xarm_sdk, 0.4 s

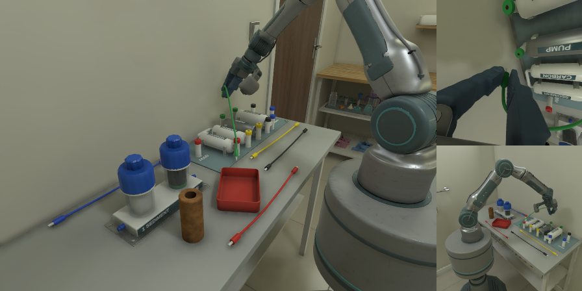R 722 32 171, 42 34 -84, -90 24 -36, 11. Base. Camera -206 664 508, 75 -48 -46, -54 -84 0
arm.set_servo_cartesian([721.8, 32.0, 171.0, -156.9, 24.3, -94.9])
arm.set_gripper_position(108)
base.move(0.0, 0.0, 0.0)

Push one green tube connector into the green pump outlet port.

arm.set_servo_cartesian([723.2, 32.1, 175.0, -162.6, 26.6, -100.1])
arm.set_gripper_position(2)
base.move(0.1, -0.1, 0.0)
